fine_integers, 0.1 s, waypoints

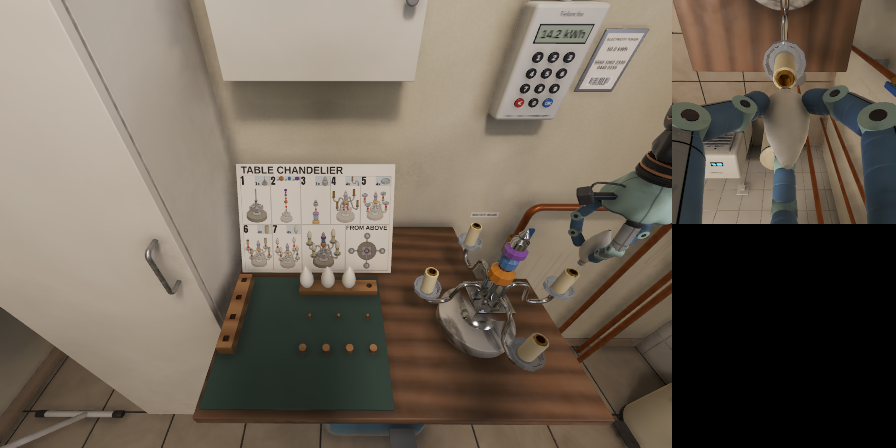R 418 -261 265, 0 2 -100, 87 -50 -1, 28, tips 0 -21 146, 20 12 146, -19 12 146. Base. Head 0 41. Camera 60 210 636, 75 0 -66, 0 -100 0
41815,-26069,26540,-27069,-15633,-209,2830,0,-2058,14615,2048,1180,14627,-1901,1151,14625,0,0,0,-3,7163

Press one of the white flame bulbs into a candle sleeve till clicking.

41765,-26067,26611,-27112,-15759,-24,1365,0,-278,13782,-142,-86,13423,373,-99,13324,75,-80,-1,-49,7171
